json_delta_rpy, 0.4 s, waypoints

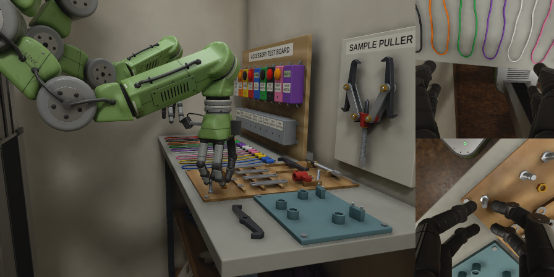R 386 -177 39, -1 0 -100, 69 72 0, 17, tips 18 -17 145, 18 16 145, -18 16 145, -18 -15 145. L 393 355 119, 0 0 -100, 0 -100 0, 126, tips 18 74 147, 18 -74 147, -18 -74 147, -18 74 147. Base. Camera 153 -828 259, 30 94 -18, 95 -31 -1

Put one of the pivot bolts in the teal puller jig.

{"right": {"position": {"x": -0.1, "y": 0.6, "z": -5.1}, "rotation": {"roll": 0.0, "pitch": -0.1, "yaw": 0.1}, "grip": 0.16, "thumb": {"thumb_x": 0.0, "thumb_y": -1.0, "thumb_z": 2.0}, "index": {"index_x": 0.0, "index_y": 2.0, "index_z": 2.0}, "middle": {"middle_x": 0.0, "middle_y": 2.0, "middle_z": 2.0}, "ring": {"ring_x": 0.0, "ring_y": -3.0, "ring_z": 2.0}}, "left": {"position": {"x": -0.3, "y": 0.0, "z": 0.1}}}
